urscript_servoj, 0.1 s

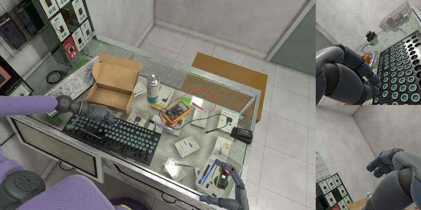R joints 40 19 -6 121 -93 60 -134, 444 -89 328, -24 96 -12, 89 27 37, 83, tips 17 -11 104, 26 92 107, 7 92 107. L joints 38 102 -55 124 147 -19 -70, 398 352 88, 24 -27 -93, -66 66 -36, 0, tips 17 -33 106, 26 -45 107, 7 -45 107. Torso joints 342. Camera 277 -20 855, 38 32 -87, 70 -72 4
servoj([0.6936, 0.3328, -0.1081, 2.1201, -1.6261, 1.0459, -2.3394]) # right
rq_move(0) # right
set_thumb([0.017, -0.011, 0.104]) # right
set_index([0.026, 0.092, 0.107]) # right
set_middle([0.007, 0.092, 0.107]) # right
servoj([0.6565, 1.7769, -0.9541, 2.1607, 2.5722, -0.3284, -1.2137]) # left
rq_move(255) # left
set_thumb([0.017, -0.033, 0.106]) # left
set_index([0.026, -0.045, 0.107]) # left
set_middle([0.007, -0.045, 0.107]) # left
set_torso([0.342])

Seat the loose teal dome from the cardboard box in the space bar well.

servoj([0.6364, 1.7236, -0.9696, 2.2373, 2.5264, -0.2800, -1.2226]) # left
set_thumb([0.017, -0.035, 0.105]) # left
set_index([0.026, -0.044, 0.106]) # left
set_middle([0.007, -0.044, 0.106]) # left
